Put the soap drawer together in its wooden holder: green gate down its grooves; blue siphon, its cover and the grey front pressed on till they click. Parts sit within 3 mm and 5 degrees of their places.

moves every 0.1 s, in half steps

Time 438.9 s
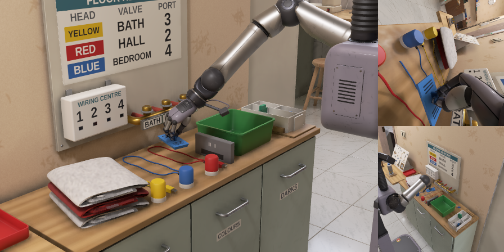C519 R490630617472591532424499435001t513533604i516547606m504546605r491534555e574541629

R615474593498490498500
R615480595498490498500
R615484596498492498500e574450521
R616486599498492498500e573462523
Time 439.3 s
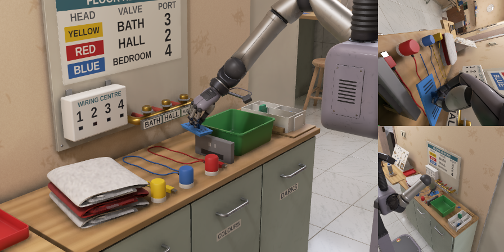C519 R508626632471591530427499431001t513533604i516547606m504546605r491534555e587531634

R616490599498492498500e571470523
R616492599498492498500e564474518
R615494596498492500500
R615496596498492500500
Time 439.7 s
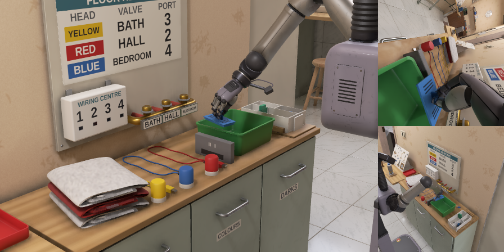C519 R527625648470591527431498428001t513533604i516547606m504546605r491534555e598527638

R614496598498492498500
R614498598498492498500
R614500598498492498500e549508522
R614502598500492498500e551518526
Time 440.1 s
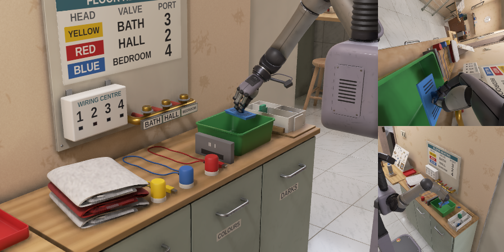C519 R545625664469592525434498425001t513533604i516547606m504546605r491534555e606527640

R614502598500492498500e548524528
R612504598500492498500e542530529
R613506596498492498500
R613508596498492498500
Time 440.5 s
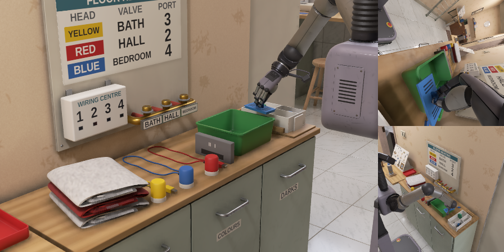C519 R563625680468592523437498422001t513533604i516547606m504546605r491534555e614531645

R615510596498492500500
R613512596500490500500
R604514589500490500500e517572535
R593516579500490498500e513578534
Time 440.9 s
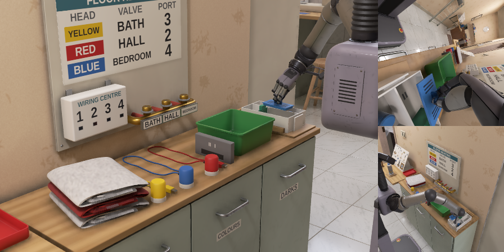C519 R581627695467592520442497419001t513533604i516547606m504546605r491534555e618541651

R572516562500492498500
R554516545500494498500
R533512525
R516506513500498500500
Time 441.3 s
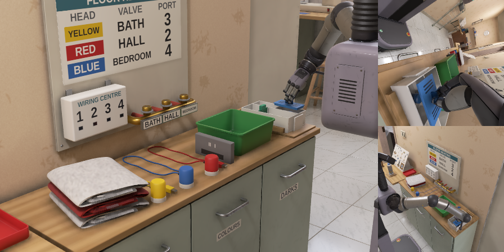C519 R591630704467592518445497417001t513533604i516547606m504546605r491534555e619551654

hold
hold
hold
hold
R500504498500498500500
